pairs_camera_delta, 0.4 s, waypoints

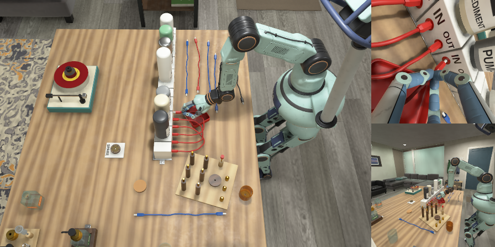R -5 -58 1675, -77 36 53, -38 -92 8, 0, tips 0 -6 145, 3 4 143, -8 8 146. Base. Camera 1469, 0 -50 -87

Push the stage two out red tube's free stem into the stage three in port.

position x=-10 y=+0 z=-2 rotation rx=+0.0 ry=-0.1 rz=+0.0 thumb thumb_x=+0 thumb_y=+12 thumb_z=-7 index index_x=-5 index_y=-5 index_z=-4 middle middle_x=+16 middle_y=-12 middle_z=-13 | base forward=+0 left=+0 turn_left=+0.0
